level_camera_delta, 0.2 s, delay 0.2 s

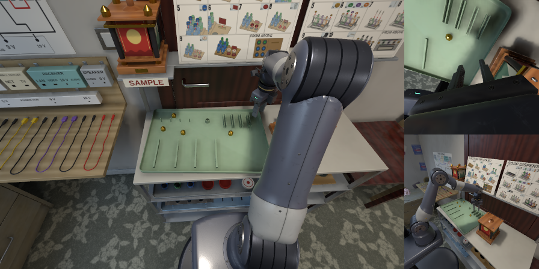R 240 521 540, 1 100 0, 75 -1 66, 37. Base. Camera 691, 0 78 62, 100 0 0

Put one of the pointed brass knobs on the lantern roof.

R423557507500472500500 B500500500
